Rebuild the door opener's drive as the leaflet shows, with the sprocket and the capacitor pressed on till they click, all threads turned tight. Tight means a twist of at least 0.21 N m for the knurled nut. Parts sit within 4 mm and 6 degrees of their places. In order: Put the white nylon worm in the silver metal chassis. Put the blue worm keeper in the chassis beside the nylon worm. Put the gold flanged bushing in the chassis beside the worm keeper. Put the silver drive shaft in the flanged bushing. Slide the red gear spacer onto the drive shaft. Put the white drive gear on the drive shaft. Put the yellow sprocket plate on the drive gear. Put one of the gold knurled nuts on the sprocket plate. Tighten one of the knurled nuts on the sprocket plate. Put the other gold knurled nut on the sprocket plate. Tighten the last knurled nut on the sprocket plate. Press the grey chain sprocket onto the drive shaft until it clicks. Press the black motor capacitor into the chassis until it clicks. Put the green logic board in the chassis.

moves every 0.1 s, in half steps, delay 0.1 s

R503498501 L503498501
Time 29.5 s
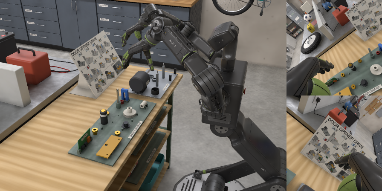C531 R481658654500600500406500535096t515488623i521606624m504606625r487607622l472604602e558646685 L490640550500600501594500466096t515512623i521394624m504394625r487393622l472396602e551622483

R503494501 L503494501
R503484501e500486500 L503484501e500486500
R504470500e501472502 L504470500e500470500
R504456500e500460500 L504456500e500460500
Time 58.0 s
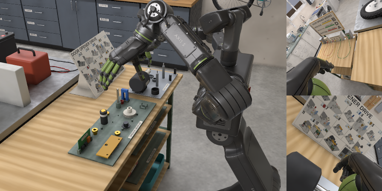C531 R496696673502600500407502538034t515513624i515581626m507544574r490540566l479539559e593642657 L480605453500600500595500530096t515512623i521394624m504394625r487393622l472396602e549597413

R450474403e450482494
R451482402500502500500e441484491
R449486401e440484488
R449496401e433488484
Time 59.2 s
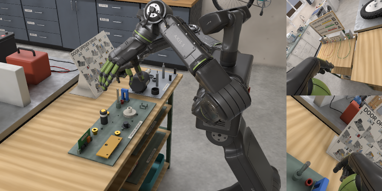C531 R470700625501600501408501539034t515513624i515581626m507544574r490540566l479539559e561640649 L480605453500600500595500530096t515512623i521394624m504394625r487393622l472396602e549597413

hold
hold
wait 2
R505498503
hold
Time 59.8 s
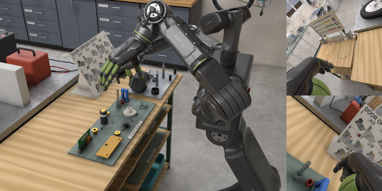C531 R470701625501600501408501539034t515513624i515581626m507544574r490540566l479539559e561640649 L480605453500600500595500530096t515512623i521394624m504394625r487393622l472396602e549597413

hold
hold
hold
R502508501
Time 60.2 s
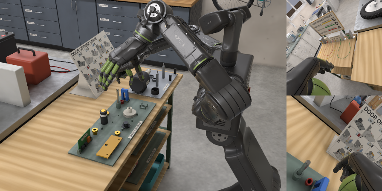C531 R470701626501600501408501539034t515513624i515581626m507544574r490540566l479539559e561640649 L480605453500600500595500530096t515512623i521394624m504394625r487393622l472396602e549597413

R502520501497502501500
R502528501
R502532501
R502530501
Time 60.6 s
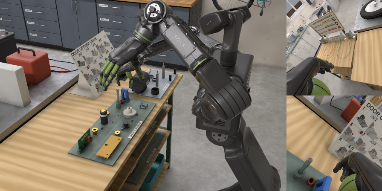C531 R470705626501600500408501540034t515513624i515581626m507544574r490540566l479539559e561642649 L480605453500600500595500530096t515512623i521394624m504394625r487393622l472396602e549597413

R502528501
R502520501e497504498
R503514499
R503506499
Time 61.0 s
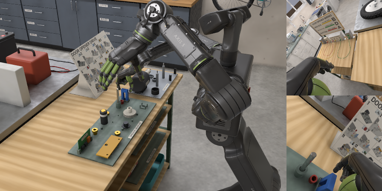C531 R470711626501600500408501540034t515513624i515581626m507544574r490540566l479539559e560644649 L480605453500600500595500530096t515512623i521394624m504394625r487393622l472396602e549597413

hold
hold
hold
Rt500512501i500488500
hold
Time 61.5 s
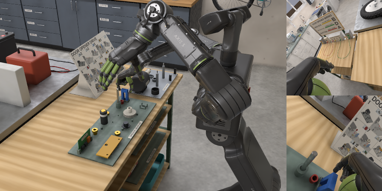C531 R470712626501600500408501540033t515514624i515580626m507544574r490540566l479539559e560644649 L480605453500600500595500530096t515512623i521394624m504394625r487393622l472396602e549597413

Rt500511500i500488500
Rt501504499i501494499
Rt501514496i502483495m500500498r500500498l500501498
Rt502525492i504474491m500500497r500500497l501500497
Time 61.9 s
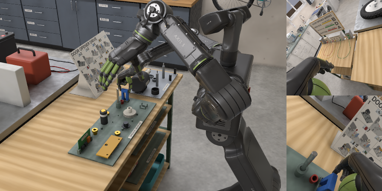C531 R470712626501600500408501540022t515521625i515572626m507544574r490540566l479539559e560644649 L480605453500600500595500530096t515512623i521394624m504394625r487393622l472396602e549597413

Rt503530490i504472490m500500497r500500497l501500497
Ri504473491m500500497r500500497l501501497
Rm500500497r500500497l501500498
Rm500500497r500500497l500500498
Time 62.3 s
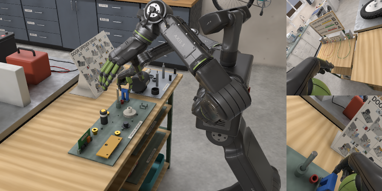C531 R470712626501600500408501540021t515522624i516570625m507544570r490540562l479540555e560644649 L480605453500600500595500530096t515512623i521394624m504394625r487393622l472396602e549597413

Rt502528491m500500497r500500497l500500498
R503486499
R503466499m500500497r500501498l500501498
R503440502
